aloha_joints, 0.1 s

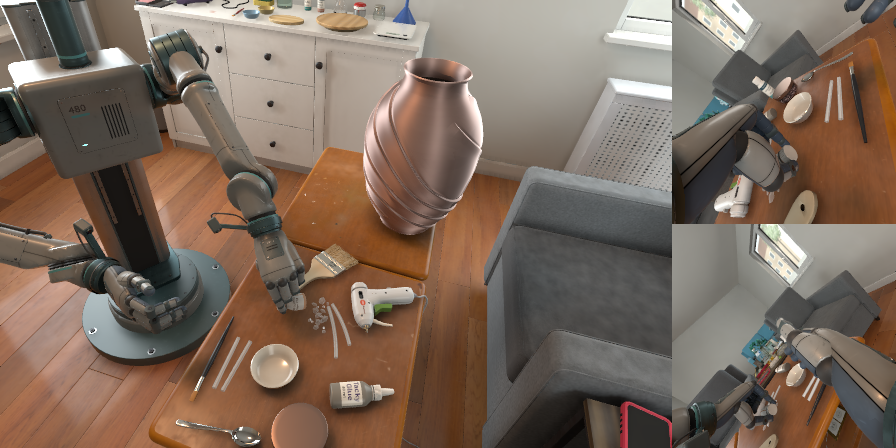R joints 97 46 64 100 -47 36 34, 678 -33 128, 41 91 -1, 91 -41 1, 0, tips 64 96 79, 24 89 109, 5 93 116, -13 87 111, -33 76 96. L joints 127 -12 -5 68 -145 17 135, 752 112 49, 19 7 -98, -94 29 -17, 4, tips 15 -28 121, 16 -62 122, 7 -33 76, -8 -28 69, -16 -30 59. Torso joints 526. Camera 1169 -124 661, -57 49 -65, 62 78 5
[2.214, -0.207, -0.079, 1.179, -2.537, 0.291, 2.350, 0.04, 0.015, -0.028, 0.121, 0.016, -0.062, 0.122, 0.007, -0.033, 0.076, -0.008, -0.028, 0.069, -0.016, -0.030, 0.059, 1.698, 0.800, 1.118, 1.744, -0.824, 0.634, 0.597, 0.00, 0.064, 0.096, 0.079, 0.024, 0.089, 0.109, 0.005, 0.093, 0.116, -0.013, 0.087, 0.111, -0.033, 0.076, 0.096, 0.526]

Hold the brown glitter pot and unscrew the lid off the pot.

[2.220, -0.078, 0.008, 1.170, -2.431, 0.361, 2.269, 0.00, 0.017, -0.040, 0.118, 0.018, -0.050, 0.119, 0.007, -0.032, 0.072, -0.008, -0.028, 0.065, -0.016, -0.030, 0.058, 1.700, 0.800, 1.117, 1.745, -0.821, 0.634, 0.595, 0.00, 0.064, 0.097, 0.079, 0.024, 0.090, 0.110, 0.005, 0.093, 0.116, -0.013, 0.088, 0.111, -0.033, 0.077, 0.096, 0.526]
